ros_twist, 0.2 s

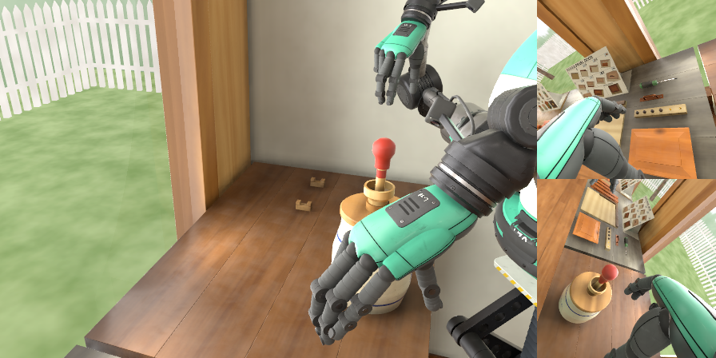R 283 -251 403, 0 0 -100, 82 58 0, 90, tips 15 -6 124, 24 99 125, 6 100 126, -10 40 66, -21 39 60. L 539 280 337, 0 0 -100, -100 0 0, 96, tips 15 12 123, 21 -106 124, 4 -106 125, -12 -107 122, -28 -104 102. Base. Camera 710 626 652, -16 -89 -42, -98 18 -1

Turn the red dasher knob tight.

finished: true
